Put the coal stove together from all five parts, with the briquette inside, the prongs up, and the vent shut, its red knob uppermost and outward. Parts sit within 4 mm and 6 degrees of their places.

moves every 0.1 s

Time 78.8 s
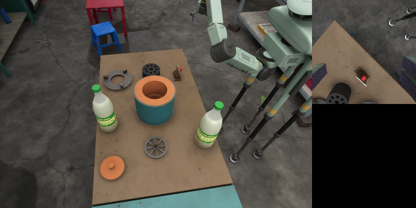C552 R564653523499600508580506441120e578641443

hold
B501498501
B505494503
B510488506
B516482509
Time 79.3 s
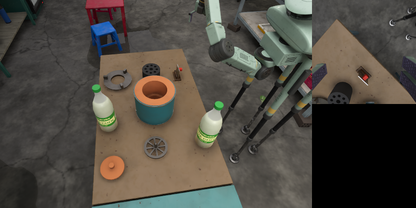C552 R561653524499600508581506442120e576641444

B520477512
B525471515
B528468517
B531464519
B533462520
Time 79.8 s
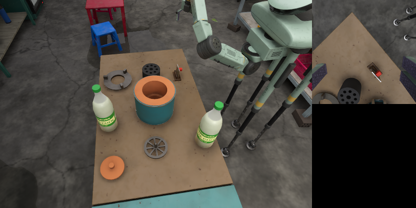C552 R541653529498600508584506447120e562641450

B535460522
B536459522
B536459522
B535460521
B534461521
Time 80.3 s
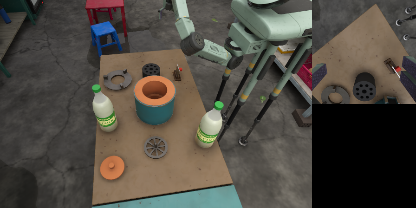C552 R514653535498600508588506454120e542641457

B532464519
B529467517
B525471515
B521476513
B516481510
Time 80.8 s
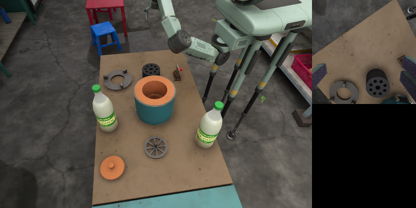C552 R495653537497600508591506459120e526641461

B511487507
B506493504
hold
hold
hold
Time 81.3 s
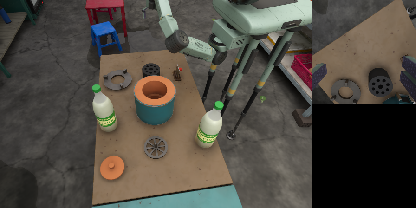C552 R492653537497600508591506460120e522641462

hold
hold
R501499493500499500460
R501498484500498501460
R502495470500496504460
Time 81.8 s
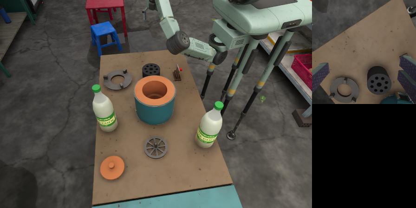C552 R492653532496600507592507462111e524641460

R503493458500493506460e525499465
R504493449500491509460
R503493446498491512460
R503494445497490512460
R504494444496488510460e545497465
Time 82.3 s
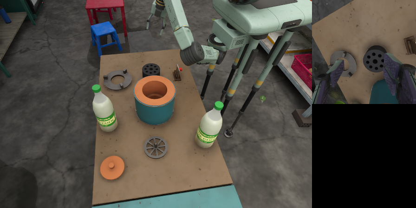C552 R494649504475597503594525478066e540643439

R504495445497488506460e548493471
R504495444497488502500e542496477
R504497443498487500500e543495482
R503499444498487500500e540497484
R504500444498487500500e534501486
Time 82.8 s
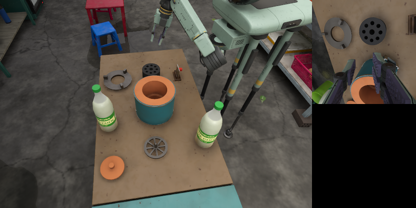C552 R496648474472596493596528499031e563641427

R504501443499486500500e537498490
R503502444499486500500e536498492
R504502445499486501500
R503504444499486501500
R503507444499485501500
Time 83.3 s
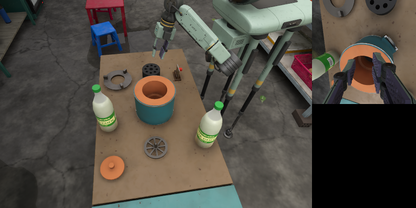C552 R498649444474596485593529523031e580642422

R503508443499485501500
R502509445499486501500
R502512445499486502500
R501514445499486502500
R501516446500486502500
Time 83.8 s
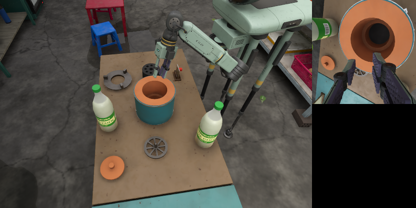C552 R500655414477595478583531547031e588648418

R501518448500487502500
R500521449499487503500
R500524449499487503500
R499526453500488503500
R499530455500488502500
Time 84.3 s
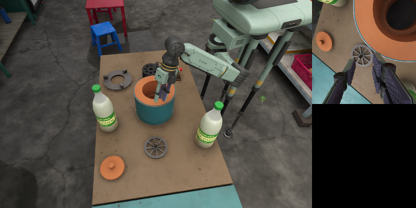C552 R500666390478594474570533563031e591655415

R498534456501489501500
R497537459502489500500
R496541463503490500500
R495544467505491500500
R495544474505492499500
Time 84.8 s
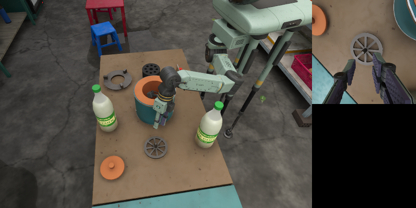C552 R499689366484596477555528579031e587664412

R495542479503493499500e490522496
R495531487502495500500e493519497
R497520493501497501500
R498509497
hold
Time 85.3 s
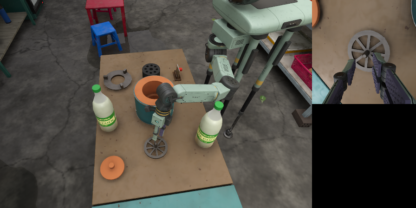C552 R498702361485597479549526583031e584672411

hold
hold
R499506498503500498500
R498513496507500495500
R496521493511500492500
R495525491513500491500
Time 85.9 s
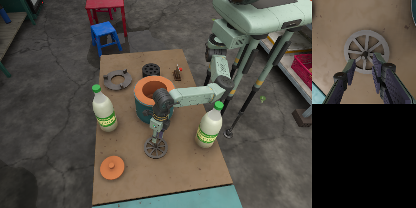C552 R497707359492599488551514585031e575672412

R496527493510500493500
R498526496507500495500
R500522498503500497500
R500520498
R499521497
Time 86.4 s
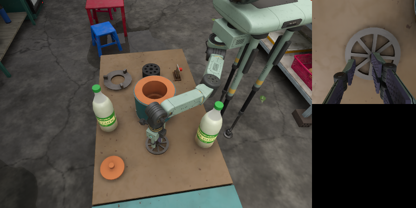C552 R496714358500600501551500586031e562674415

hold
hold
R498514495
R498506495
R499499497
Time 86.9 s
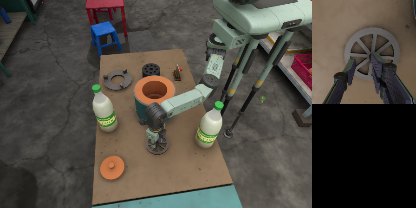C552 R496714358500600502551498586030e561674415

R501494502
R504493507
R505495511
R504499508
R501500503
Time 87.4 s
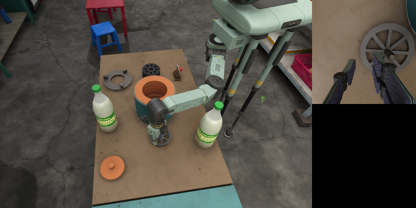C552 R498712361500600499551501586031e568673413

hold
hold
R501499504501495500500
R503499509501490500500
R505498512500485500500
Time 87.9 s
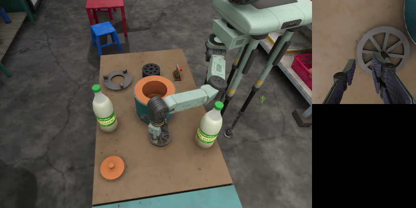C552 R498712364500600500542500591031e570674413

R505498514500483500500e519494498
R505498515500482500500e519488499
R506497516501482500500e516487499
R505499515501483500500e516493500
R505503513501484500500
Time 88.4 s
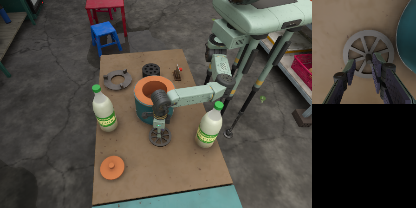C552 R501711372500600500511500599031e579669412

R503512509501490500500
R501519504501496500500
R500520501
R500516500500500500500
R500508500
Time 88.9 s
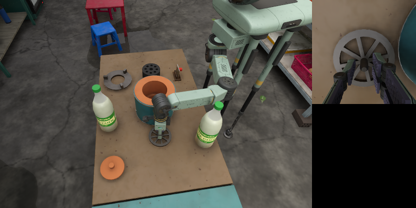C552 R502720373500600501505499600031e582673411

hold
hold
R500500500500500500469
hold
hold
hold
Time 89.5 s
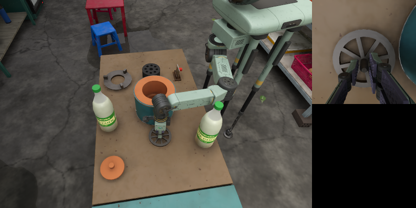C552 R502720373500600501505499600016e582674411

hold
hold
hold
hold
hold
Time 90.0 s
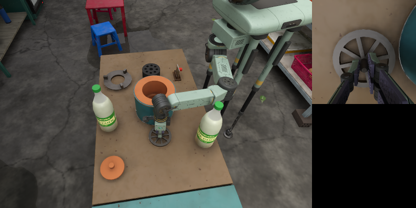C552 R502720373500600501504499600014e582674411

hold
R500494500
R500487499
R499479496499502501500
R498472493497503502500
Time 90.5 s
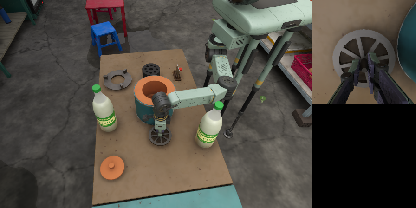C552 R501715373499600500506500600014e582671411

R496462490493505504500
R495455488489507506500
R495453488487508508500
R494455489486509508500
R494454493486509507500
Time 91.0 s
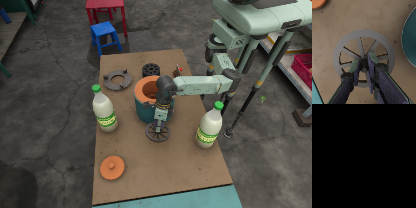C552 R499695367489598484516518597014e585661413

R494451496487510506500
R494448502490511503500
R493447508494512500500
R493454518497511498500
R494463529499511497500
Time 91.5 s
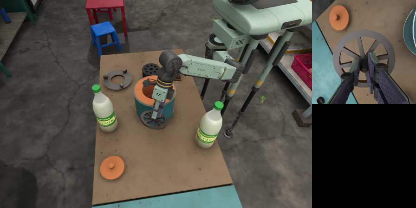C552 R495667369478593471535535587014e584649418

R497475540501511496500
R497486548504511495500
R499498550507511492500
R499506548510510490500
R500512547512509489500
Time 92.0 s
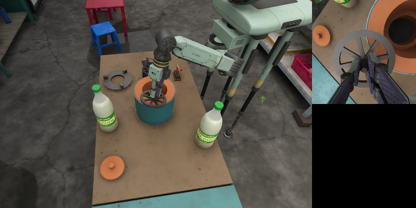C552 R494661393485597483555523580014e581644421

R501515546512509488500
R501516544510508489500
R500516544509507491500
R499512533506505495500
R499507520
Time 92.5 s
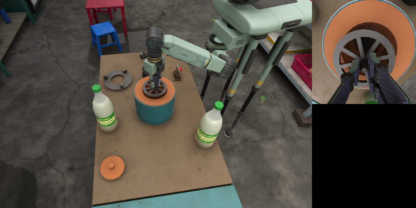C552 R494668416500600500568500573014e575646420

R500504510501501499500
hold
hold
hold
R500503500
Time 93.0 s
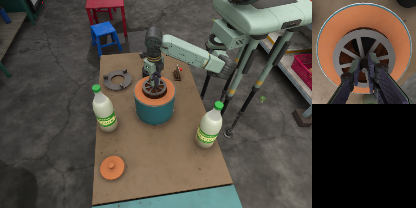C552 R494670418501600501569499573014e575647420

R500509500
R501519500
R501527500
R500535501
R500540500
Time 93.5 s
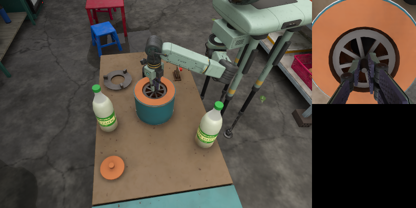C552 R494681418501600501568499573014e578652417

R500541500
R500535500e509508496
R500528500e508502498
R500520500
R500513501
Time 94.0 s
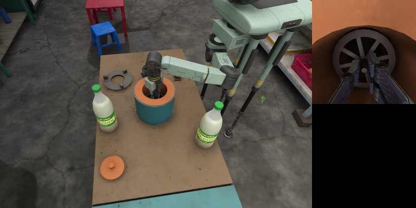C552 R494699418501600501568499573014e581658414

R500509500
R500504500
hold
hold
R501501500500500500512
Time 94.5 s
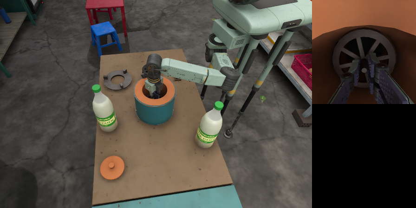C552 R494702418500600501568499573014e582659414

hold
R500501500
hold
hold
hold
R500494500
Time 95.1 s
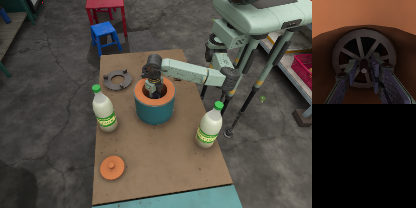C552 R494702418500600501568499573026e582660414

R500486500
R500473500
R500462500
R500457500
R500460501500500500540
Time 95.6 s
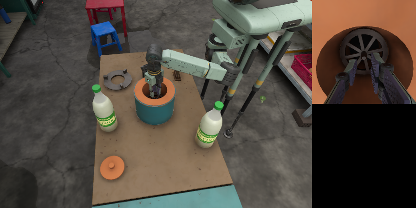C552 R494687418500600501569499573026e580653417

R499469501500500500540
R497479503500500501540
R492486509497500504540
R487487516494500508540
R484487520491500510540
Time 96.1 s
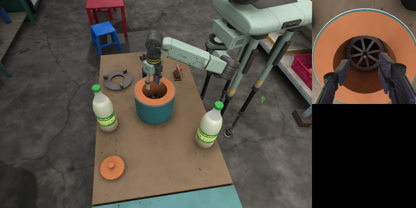C552 R491675422494600497568506573058e578646420

R482488522491500511540
R479488526492500510540e494493505
R478490528494500507540e482501503
R482492523497500504536e480502503
R489496515499500501500e486499504
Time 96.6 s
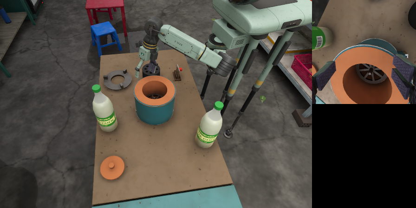C552 R480669435480597484566525571102e573644422

hold
R499499502
hold
hold
B497503497
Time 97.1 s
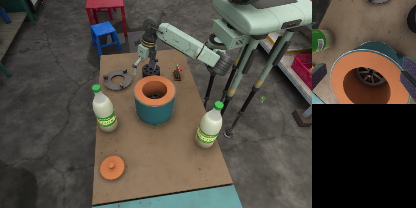C552 R479669437480597484566526571120e571643423

B488510488
B477519475
B466528464
B460534457
B458536455
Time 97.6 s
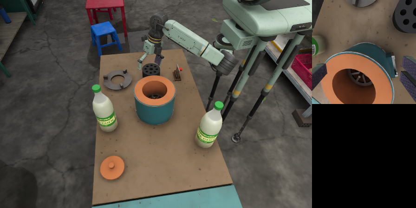C552 R488669448479597486573526564120e578643424

B462533459
B467528465
B477519476
B490508489
hold
